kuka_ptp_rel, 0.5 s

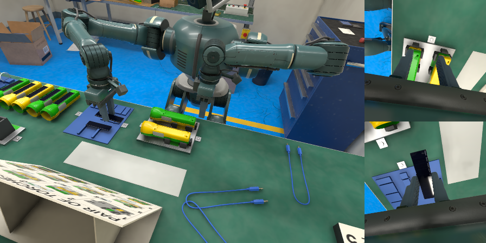R joints 114 47 -105 100 -75 89 -38, 464 -220 114, 1 -1 -100, 100 -2 1, 25. L joints 118 33 -98 119 -66 85 -5, 343 85 134, 0 -1 -100, 100 2 0, 45. Torso joints 259. Base. Camera 895 145 571, -72 -17 -67, -29 96 6

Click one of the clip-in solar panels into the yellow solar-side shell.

R: PTP_REL {A1 -0.36, A2 -17.51, A3 3.32, A4 1.43, A5 3.33, A6 -3.63, A7 17.55}
R: GRIP(20.1)
L: PTP_REL {A1 0.30, A2 18.04, A3 -2.06, A4 1.20, A5 -2.87, A6 6.09, A7 -15.51}
SET_torso({t1 -2.2})
